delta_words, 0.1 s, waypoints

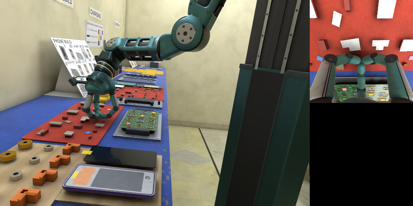R -167 250 686, 0 100 0, 54 0 84, 7, tips 0 -12 136, 10 6 137, -10 6 137. Base. Camera 262, 2 25 97, 100 -9 0

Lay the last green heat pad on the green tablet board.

R right 5 up 15 tipaway 0 close 7t500501499i498499499m502499499 B500500500
